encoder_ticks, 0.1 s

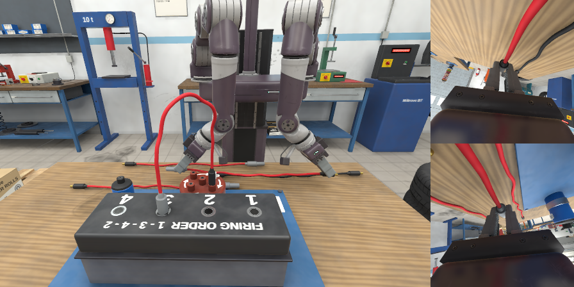R joints -13 57 23 107 101 -39 16, 343 -267 63, -6 -64 -76, 98 -18 8, 19. L joints -22 54 31 100 101 -41 17, 364 221 61, 8 66 -74, -99 -3 -14, 16. Torso joints 851. Base. Camera 961 -129 425, -91 -3 -41, -3 100 -1
1906,2691,2306,3262,3193,1607,2233,19,1794,2658,2395,3181,3198,1580,2247,16,851,0,0,2048

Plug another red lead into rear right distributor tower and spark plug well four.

1963,2638,2300,3281,3190,1637,2260,0,1789,2596,2418,3199,3171,1606,2349,0,851,0,0,2048
